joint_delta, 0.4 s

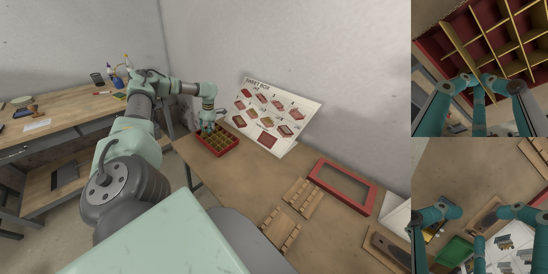R joints 92 43 -77 110 143 -129 105, 461 -201 1040, 0 0 -100, 98 17 0, 53, tips 0 -35 136, 30 18 136, -30 17 136. L joints 105 70 -124 84 122 -85 127, 458 532 895, 0 0 -100, 3 -100 0, 2, tips 0 10 147, 6 -5 147, -8 -5 146. Torso joints 371. Base. Head 52 43. Camera 77 67 1410, 45 57 -69, 79 -62 0

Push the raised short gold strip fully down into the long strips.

R500500500500500500500501i500500500m500500500 L505501500503502494504498t500496499i497503498m503502498 B500500500
